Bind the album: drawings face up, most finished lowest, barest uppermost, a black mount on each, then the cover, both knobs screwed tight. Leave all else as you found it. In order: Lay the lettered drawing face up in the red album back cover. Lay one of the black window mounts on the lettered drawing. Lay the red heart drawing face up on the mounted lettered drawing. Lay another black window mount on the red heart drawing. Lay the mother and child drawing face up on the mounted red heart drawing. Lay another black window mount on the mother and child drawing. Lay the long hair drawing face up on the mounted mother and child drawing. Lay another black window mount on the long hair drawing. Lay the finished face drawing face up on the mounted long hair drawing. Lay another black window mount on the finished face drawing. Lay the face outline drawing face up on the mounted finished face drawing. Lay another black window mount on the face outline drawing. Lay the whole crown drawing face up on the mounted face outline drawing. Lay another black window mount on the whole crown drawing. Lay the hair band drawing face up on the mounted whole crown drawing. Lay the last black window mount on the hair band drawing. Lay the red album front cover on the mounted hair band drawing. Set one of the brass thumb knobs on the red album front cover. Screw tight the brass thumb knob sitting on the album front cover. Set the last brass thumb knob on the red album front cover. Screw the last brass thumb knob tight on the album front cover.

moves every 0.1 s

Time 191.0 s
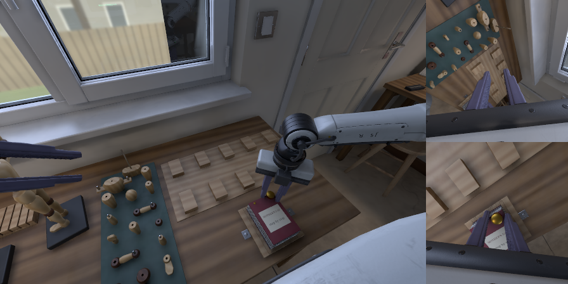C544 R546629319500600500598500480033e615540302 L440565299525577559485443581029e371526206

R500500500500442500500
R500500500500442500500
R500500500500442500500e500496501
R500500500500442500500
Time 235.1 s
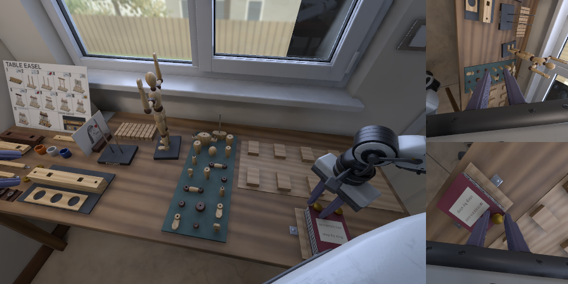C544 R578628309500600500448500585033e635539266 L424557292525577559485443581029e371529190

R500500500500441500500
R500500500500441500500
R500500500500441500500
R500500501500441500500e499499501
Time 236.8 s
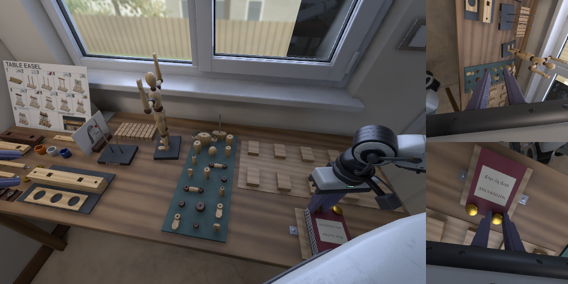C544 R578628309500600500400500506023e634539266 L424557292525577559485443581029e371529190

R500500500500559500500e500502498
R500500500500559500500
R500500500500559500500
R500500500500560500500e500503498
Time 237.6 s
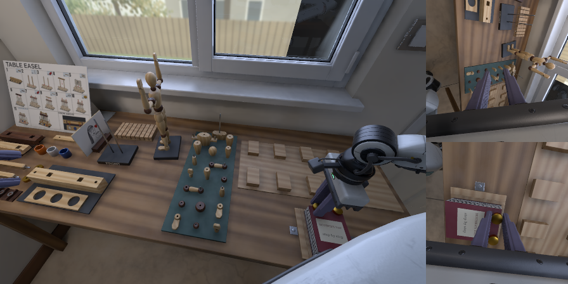C544 R578628309500600500527500596023e634539266 L424557292525577559485443581029e371529190

R500500500500559500500
R500500500500559500500e500504498
R500500499500559500500
R500500500500559500500
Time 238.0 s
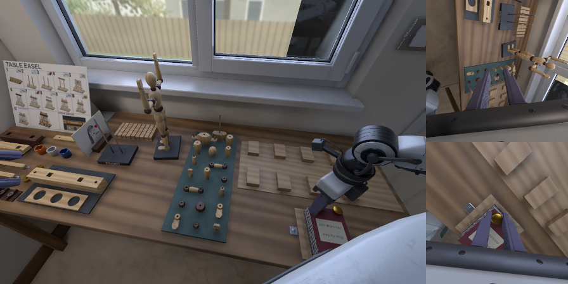C544 R577629309500600500592500540023e635541265 L424557292525577559485443581029e371529190

R500500500500559500500e500502499
R500500500500559500500
R500500500500559500500
R500500500500559500500e501503497
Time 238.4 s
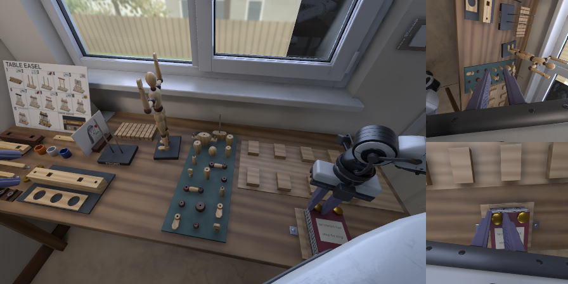C544 R578629309500600500589500454023e635541265 L424557292525577559485443581029e371529190

R500500500500559500500
R500500500500559500500
R500500500500559500500e500502499
R500500500500557500510
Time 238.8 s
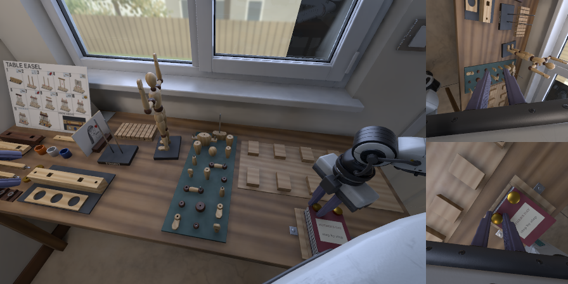C544 R578629309500600500521500402023e635543264 L424557292525577559485443581029e371529190

R500500500500548501500
R500500500500536500500e501502498
R500500500500520500500
hold
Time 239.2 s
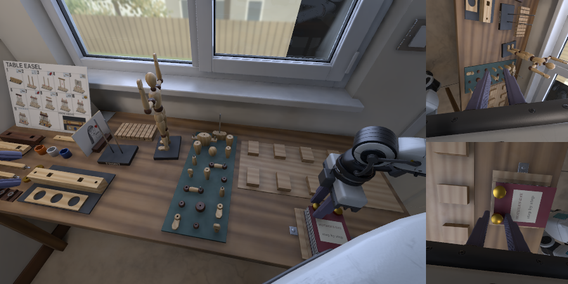C544 R578629309500600500477500403033e635543264 L424557292525577559485443581029e371529190

hold
hold
hold
R500500500500476500500
R500500500500452500500e501499499
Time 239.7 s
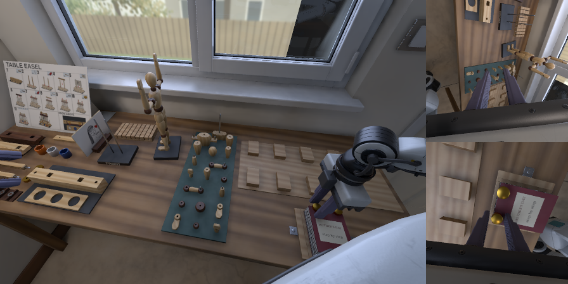C544 R578629309500600500491500400033e635543264 L424557292525577559485443581029e371529190

R500500500500443500500
R500500500500442500500
R500500500500442500500e500498501
R500500500500443500500
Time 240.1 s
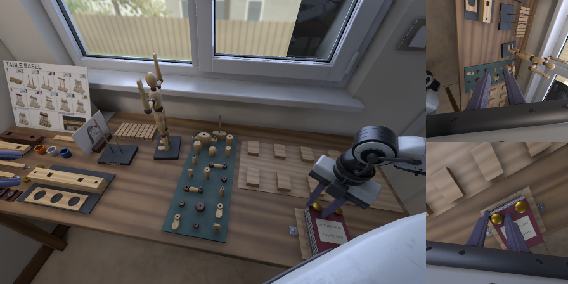C544 R578629309499600500577500436033e635542264 L424557292525577559485443581029e371529190

R500500500501443500500
R500501500500442500500e500499501
R500500500500442500500
R500500501500442500500
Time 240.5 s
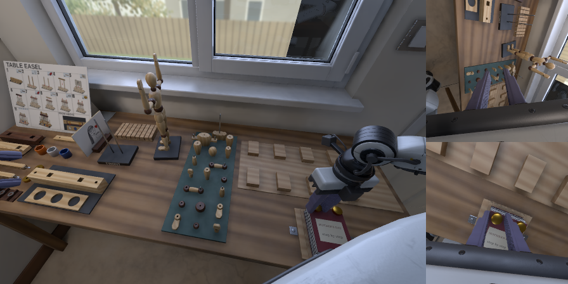C544 R578629310500600500598500518033e635541265 L424557292525577559485443581029e371529190

R500500499500442500500e500499500
R500500500500443500500
R500500500500443500500
R500500500500442500500e500500500
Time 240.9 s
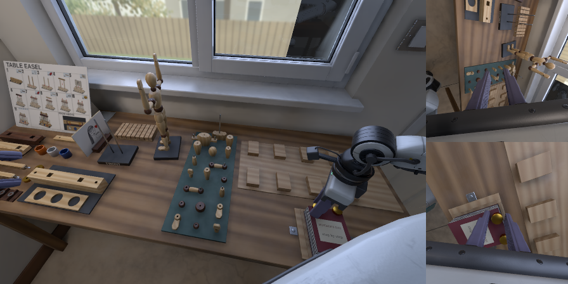C544 R578629309500600499550500587033e634540266 L424557292525577559485443581029e371529190

R500500500500442500500
R500500500500443500500
R500500500500443500500
R500500500500442500500e499500500
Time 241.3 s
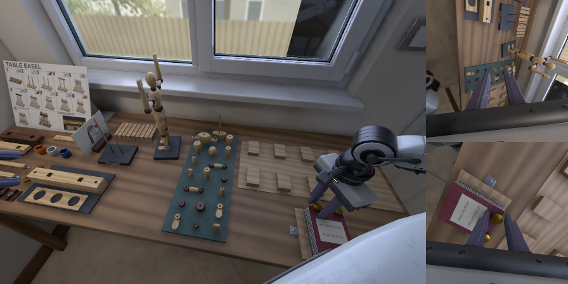C544 R578629309501600500466500594033e634539266 L424557292525577559485443581029e371529190

R500500500500442500500
R500500500500443500500
R500500500500443500500
R500500500500442500500e499500500
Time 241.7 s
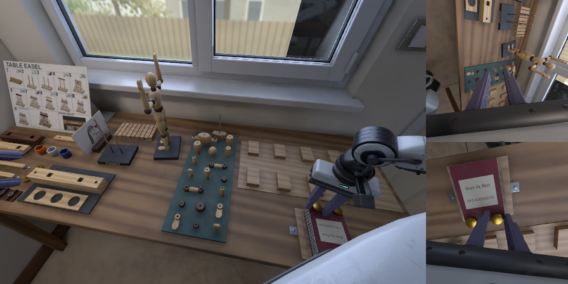C544 R578629309500600500406500535033e635539266 L424557292525577559485443581029e371529190

R500500500500442500500
R500500500500445500480
R500500500500460500500
R500500500500477500500
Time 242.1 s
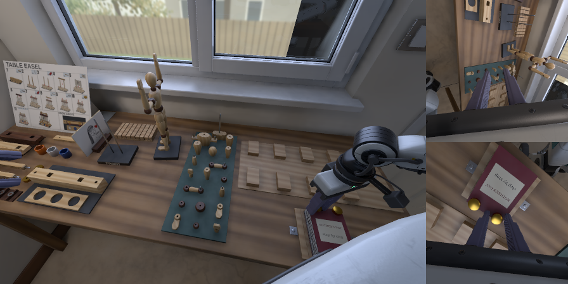C544 R578629309500600500405500468033e634538266 L424557292525577559485443581029e371529190

R500500500500490499500
hold
hold
R500500500500500500500
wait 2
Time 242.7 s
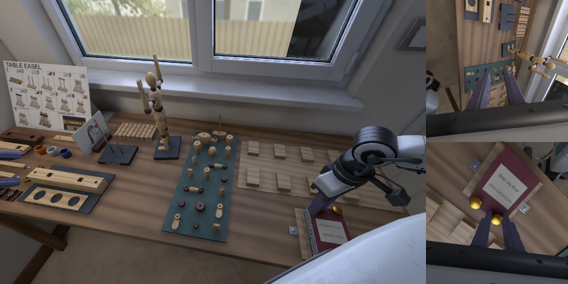C544 R577629309500600500407500463024e634538266 L424557292525577559485443581029e371529190

R500500500500524500500e500503497
R500500500500548500500
R500500500500557500500
R500500500500558500500e499503499
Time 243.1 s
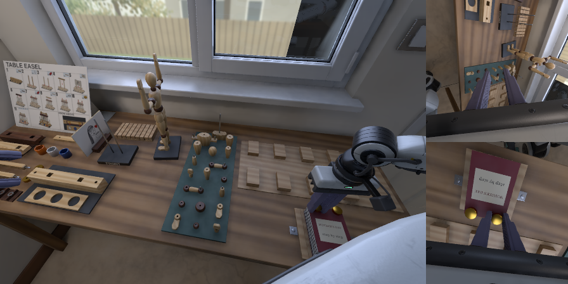C544 R577629309500600500400500507024e634539266 L424557292525577559485443581029e371529190

R501500500500558500500
R501500500500558500500
R500500500500558500500
R500500500500558500500e500502499
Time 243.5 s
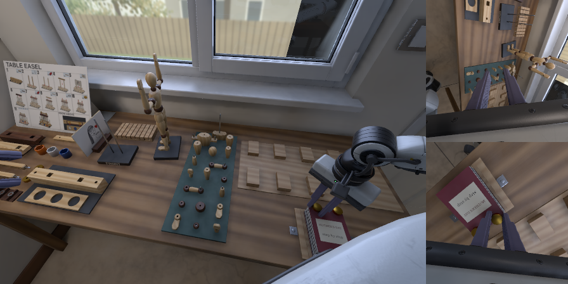C544 R578629309500600500451500587024e634539266 L424557292525577559485443581029e371529190

R500500500500558500500
R500500499500558500500
R500500499500558500500e499503499
R500500499500558500500
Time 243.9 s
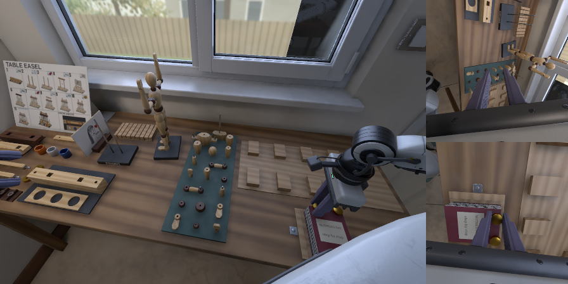C544 R577629309500600500535500594024e634540266 L424557292525577559485443581029e371529190

R501500499500558500500
R500500499500558500500e500503498
R500500499500558500500
R500500499500558500500
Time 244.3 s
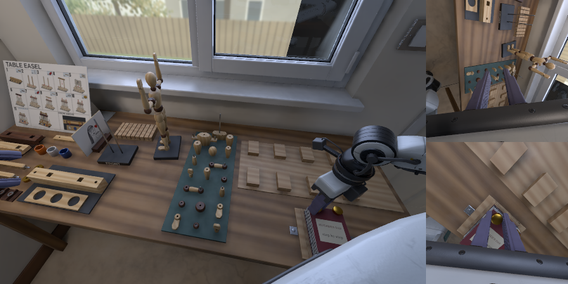C544 R577629310500600500594500534024e635541265 L424557292525577559485443581029e371529190

R500500499500558500500e500503498
R500500499500558500500
R500500501500559501500
R500500500500556501500e500503497
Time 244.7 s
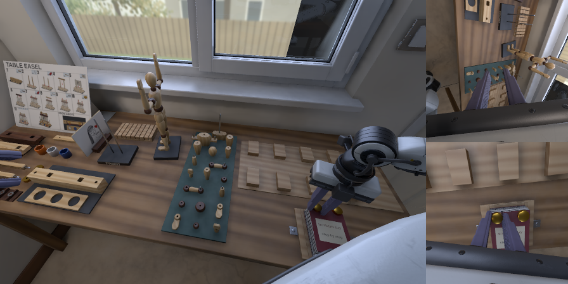C544 R577629309499600500586500450024e635542264 L424557292525577559485443581029e371529190

R500500500500541500500
R500500500500524500500
R501500500500512500500
hold
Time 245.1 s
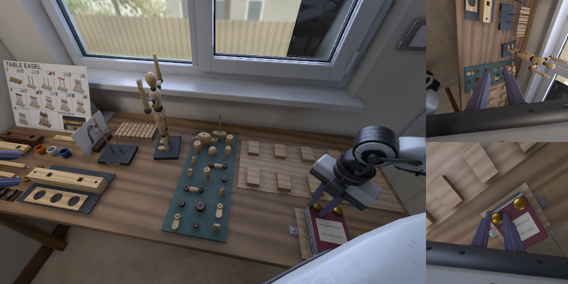C544 R578629309499600500559501419024e635542264 L424557292525577559485443581029e371529190

hold
R500500500499519500500
R500500500499537500500
R500500500500544500500e500504498
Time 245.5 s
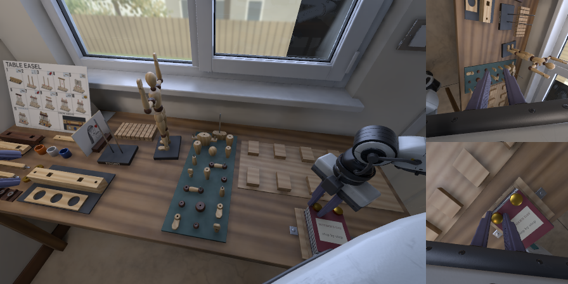C544 R578629310499600500534500406024e635542264 L424557292525577559485443581029e371529190

R500500499500542500510
R501500500500533500509
R501500499500522500500
R500500499500511500500
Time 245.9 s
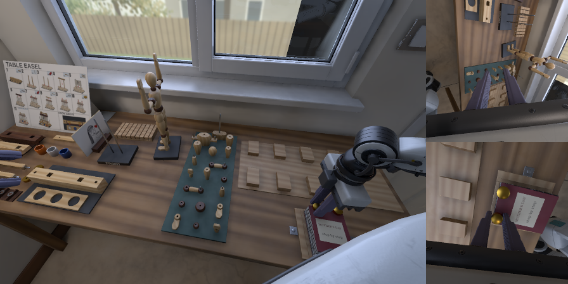C544 R578629310499600500490500401024e635543263 L424557292525577559485443581029e371529190

hold
hold
hold
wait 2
R500496500
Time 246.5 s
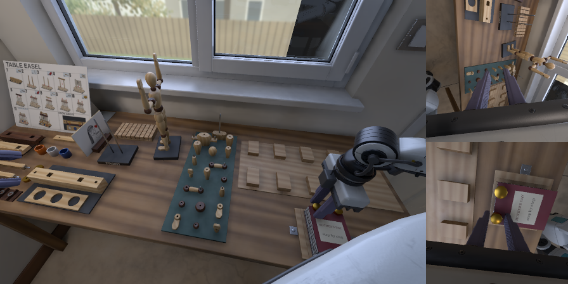C544 R578629309499600500484500401033e635543264 L424557292525577559485443581029e371529190

R500490500500498500540
R502478502500487500540
R505466505500474500540e501506491
R513457511500461499540e502506491
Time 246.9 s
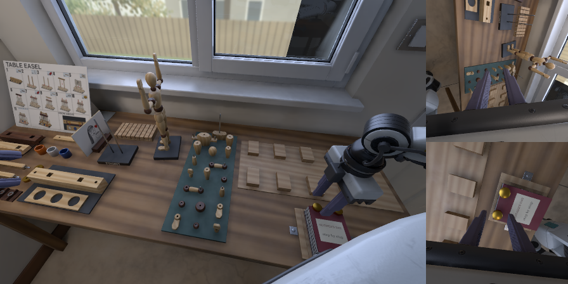C544 R578622310499600500497500400047e635544261 L424557292525577559485443581029e371529190

R521455516500451499522e500504496
R528462520499447500500e500501499
R531470524499447500500e500500503
R530477523500447499500e499499506
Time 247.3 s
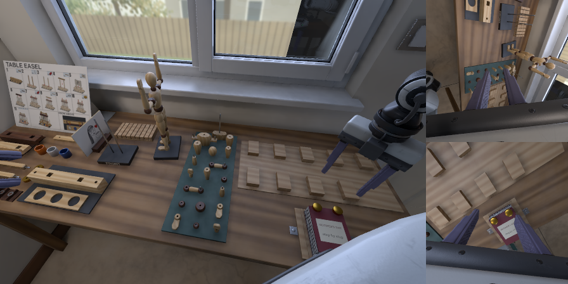C544 R590603319499600499571500430080e635545260 L424557292525577559485443581029e371529190

R526480521501447499500e499497507
R521485516500447500500e499497507
R515490512500449500500e499499506
R509494507501460499500
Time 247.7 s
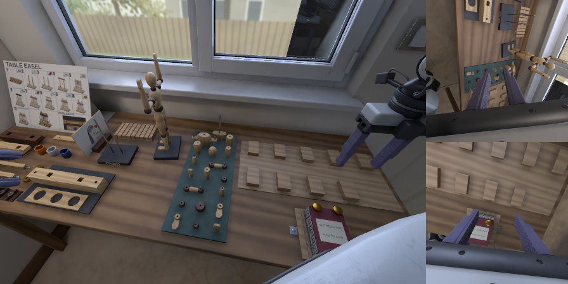C544 R599596326499600499600501501080e635545263 L424557292525577559485443581029e371529190

R505497503501473499500
R502499501500486500500
R500500501500496500500
hold
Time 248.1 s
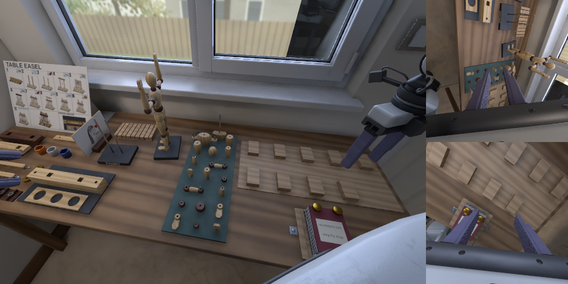C544 R600595327499600499596501526080e635544263 L424557292525577559485443581029e371529190

hold
hold
hold
hold
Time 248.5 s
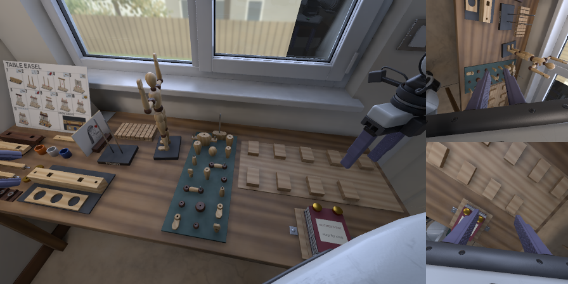C544 R600595327500600500597500526080e635544263 L424557292525577559485443581029e371529190

hold
hold
hold
hold
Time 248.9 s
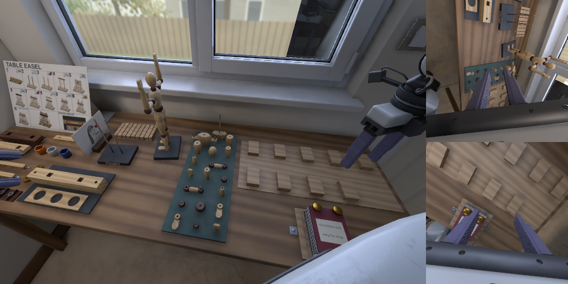C544 R600595327500600500597500526080e635544263 L424557292525577559485443581029e371529190

done
